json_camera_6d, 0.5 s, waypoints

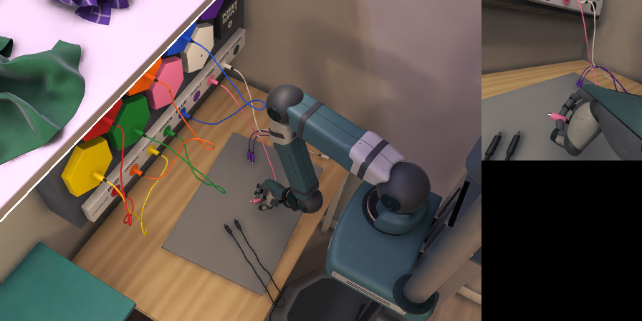R 54 138 1637, -58 55 60, -15 -79 59, 0, tips 18 35 106, 19 57 108, 7 44 66. Base. Camera 1493, 1 -55 -83
{"arm": {"position": [0.054, 0.138, 1.637], "rotation": [-0.799, -0.253, -0.546, -0.150, -0.794, 0.588], "gripper": 0.000, "thumb": [0.018, 0.035, 0.106], "index": [0.019, 0.057, 0.108], "middle": [0.007, 0.044, 0.066]}, "base": [0.000, 0.000, 0.000]}

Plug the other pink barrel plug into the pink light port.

{"arm": {"position": [0.044, 0.070, 1.532], "rotation": [-0.802, -0.475, -0.362, 0.018, -0.625, 0.780], "gripper": 0.000, "thumb": [0.020, 0.054, 0.095], "index": [0.022, 0.039, 0.097], "middle": [0.007, 0.045, 0.063]}, "base": [0.000, 0.000, 0.000]}
